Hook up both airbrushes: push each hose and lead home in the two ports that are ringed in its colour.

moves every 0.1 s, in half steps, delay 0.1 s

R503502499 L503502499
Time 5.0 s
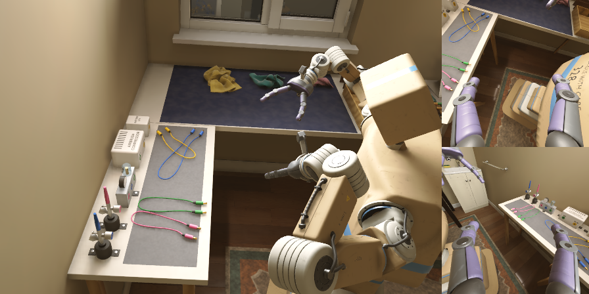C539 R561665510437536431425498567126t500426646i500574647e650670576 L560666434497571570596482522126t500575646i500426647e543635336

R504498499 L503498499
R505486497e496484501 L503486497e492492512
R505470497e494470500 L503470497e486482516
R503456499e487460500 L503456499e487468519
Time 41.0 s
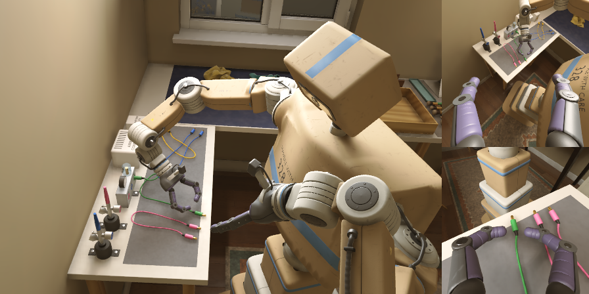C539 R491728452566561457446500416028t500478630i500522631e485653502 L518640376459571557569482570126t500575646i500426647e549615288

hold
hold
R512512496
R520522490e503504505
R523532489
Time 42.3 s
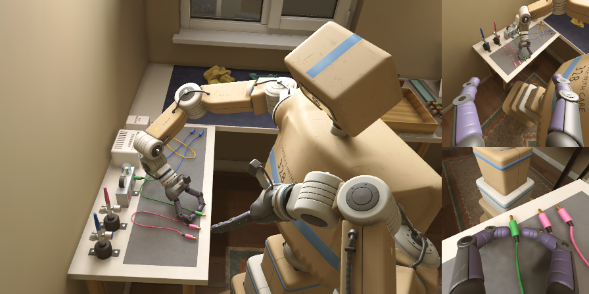C539 R495736450566561457446500416017t500484630i500517630e486658501 L519640376459571557569482570126t500575646i500426647e549615288

Rt500497500i500495500
Ri500495501
Rt500497501
Ri500496500
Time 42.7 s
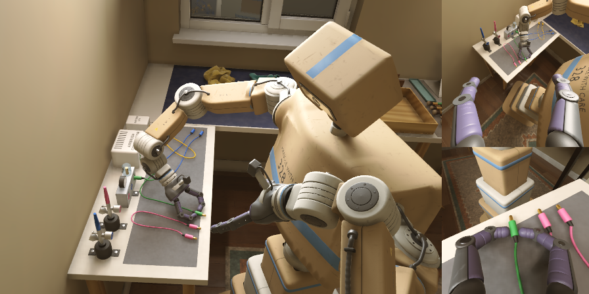C539 R495736449566561457446500416013t500483629i500512630e486658501 L518640376459571557569482570126t500575646i500426647e549615288

Ri500495500
Ri500498500
Rt500508497i500490494
Rt500515492i500480486
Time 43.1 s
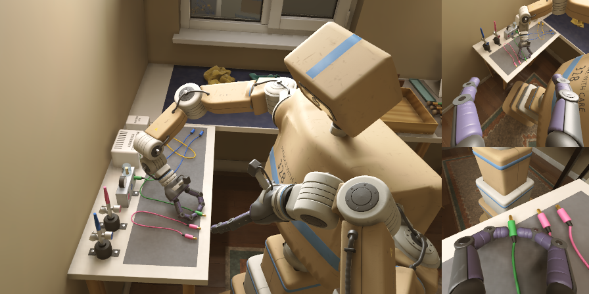C539 R494736449566561457446500416011t500482629i500510630e486658501 L518640375459571557569482570126t500575646i500426647e549615288

Rt500520488i500474478
Ri500475480
Rt500520488i500473479
hold
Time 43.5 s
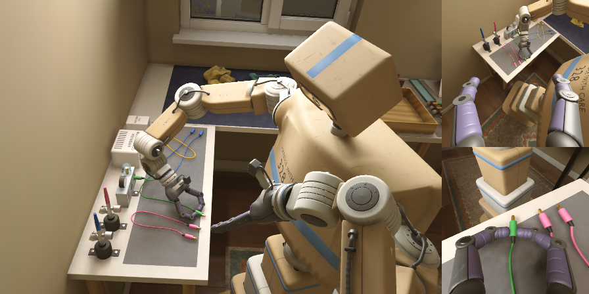C539 R495737450566561457446500416008t500484629i500509629e486658501 L518640376459571557569482570126t500575646i500426647e549615288

hold
R502506501499502502500
R501500504498508499500
R497492508497514497500
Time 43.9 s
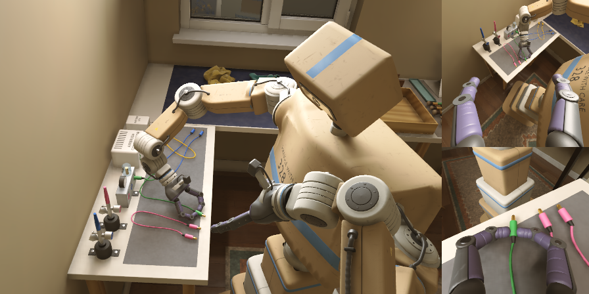C539 R495736450566562457445500416007t500485629i500509630e486658502 L518640376459571557569482570126t500575646i500426647e549615288

R492482516496528494500
R487472527494540494500t500516489i500476482
R481474538491550495500t500513492i500480487
R474478546491556495500t500510494i500484491
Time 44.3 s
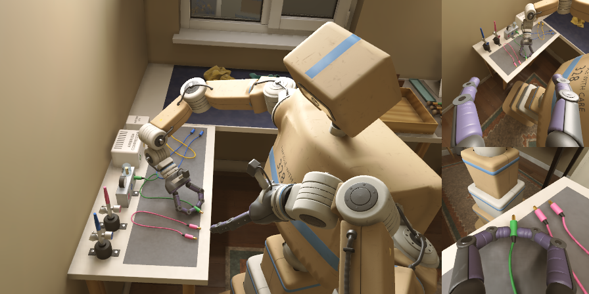C539 R493733453559558444431500428007t500485630i500509630e492658514 L518640376460571557569482570126t500575646i500426647e549615288

R470484551491558495500t500512492i500482488
R467490554491560495500t500514491i500479486
R467494556491562497500t500512492i500482488
R467494554490560499500t500514491i500479486
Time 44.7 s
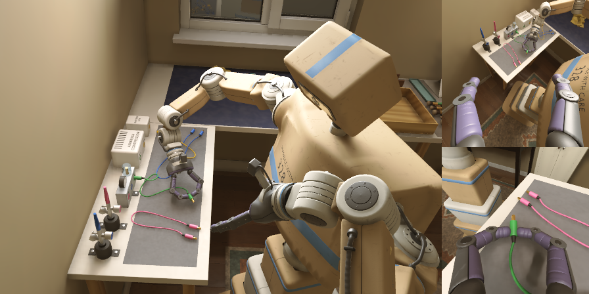C539 R485729462532553421407500463007t500485630i500509630e508658534 L518640376460571557569482570126t500575646i500426647e549615288

R468496553492560499500t500516489i500477483
R469498551494560500500t500518487i500475480
R469498551495562503500t500519486i500472478
R469498551495562503500
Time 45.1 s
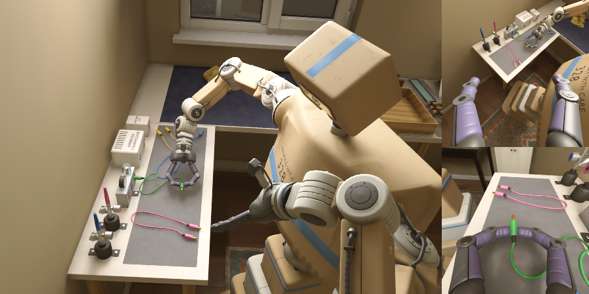C539 R477728474495548413400500505007t500485630i500509630e524653545 L518640376460571557569482570126t500575646i500426647e549615288

R467498550497562501500
R467498550498562499500
R467498548500562500500
R467502550502564501500
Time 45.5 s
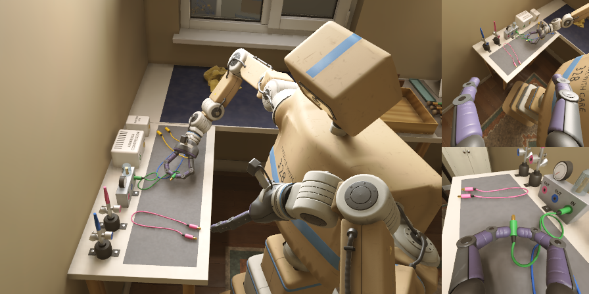C539 R469726485459547422412500547007t500485630i500509630e530647549 L518640376460571557569482570126t500575646i500426647e549615288

R467504548503562499500
R467504548504562495500
R466506546504560493500
R466508546504562493500
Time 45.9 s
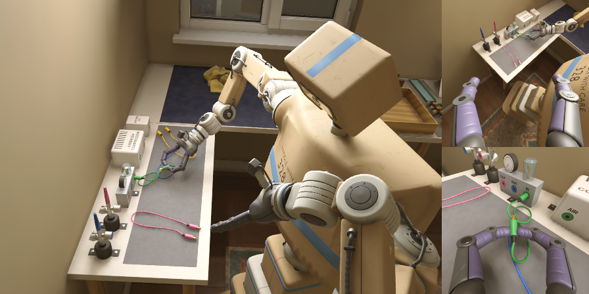C539 R460726496430549448441500580007t500485630i500509630e532645550 L518640376460571557569482570126t500575646i500426647e549615288

R465510543504560493500
R467510537503554492500
R475508523503538492500
R485504512502522494500
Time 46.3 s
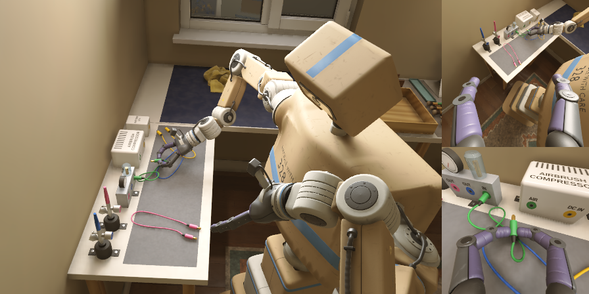C539 R452728507418555482479501598007t500485630i500509630e531648549 L518640376459571557569482570126t500575646i500426647e549615288

R490502505501512496500t500518486i500474479
R492504504501510498500t500515489i500479485
R492506499501510498500t500512492i500484489e504512499
R489506496501510496500t500509493i500487492e516524501
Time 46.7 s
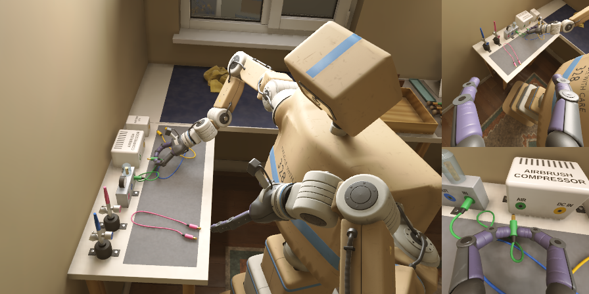C539 R449729509418557492491501600007t500485630i500509630e530650549 L518640376459571557569482570126t500575646i500426647e549615288

R492506504501510496500e531534502
R489500507501510496500e538542500
R488498511502510494500e539548496
R491498508501508498500e525532495
